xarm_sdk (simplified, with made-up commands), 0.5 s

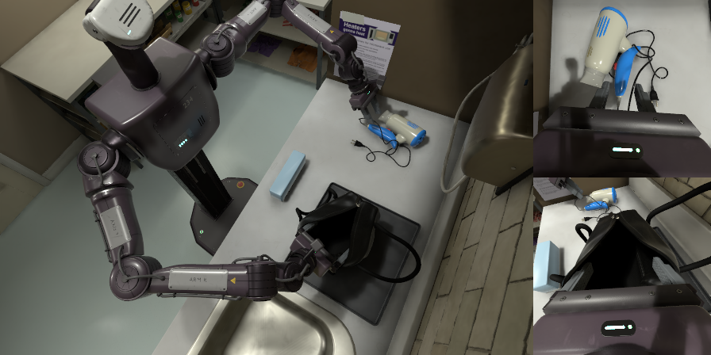R 623 6 1064, 13 83 -54, 99 -16 0, 110. L 505 512 988, 59 0 -81, -1 -100 0, 46. Base. Camera 690 -219 1907, -36 29 -89, 79 60 -12
right.set_servo_cartesian([623.3, 6.0, 1063.6, -179.9, -57.0, 80.8])
right.set_gripper_position(849)
left.set_servo_cartesian([505.2, 512.4, 988.0, -180.0, -35.8, -0.5])
left.set_gripper_position(352)
base.move(0.0, 0.0, 0.0)

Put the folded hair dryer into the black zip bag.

right.set_servo_cartesian([624.2, 5.8, 1062.9, -179.9, -57.1, 80.8])
right.set_gripper_position(850)
left.set_servo_cartesian([532.1, 513.5, 985.4, -179.9, -6.6, -2.6])
base.move(-0.1, 0.2, 0.0)
